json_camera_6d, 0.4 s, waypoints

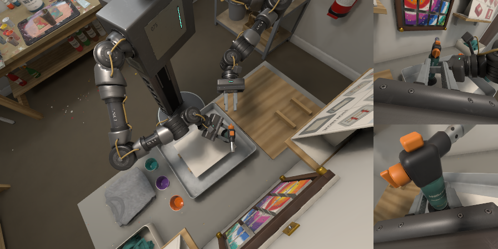R 196 50 758, 88 40 27, -40 91 -5, 38. L 184 -68 702, -1 99 -12, -99 1 14, 24. Base. Camera 915, -14 -37 -92
{"right": {"position": [0.196, 0.050, 0.758], "rotation": [0.267, 0.069, -0.961, -0.404, 0.914, -0.046], "gripper": 0.038}, "left": {"position": [0.184, -0.068, 0.702], "rotation": [-0.141, -0.116, -0.983, -0.990, 0.011, 0.140], "gripper": 0.024}, "base": [0.000, 0.000, 0.000]}

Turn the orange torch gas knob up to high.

{"right": {"position": [0.196, 0.050, 0.757], "rotation": [0.266, 0.068, -0.961, -0.403, 0.914, -0.047], "gripper": 0.000}, "left": {"position": [0.183, -0.028, 0.699], "rotation": [-0.141, -0.116, -0.983, -0.990, 0.011, 0.141], "gripper": 0.024}, "base": [0.000, 0.000, 0.001]}
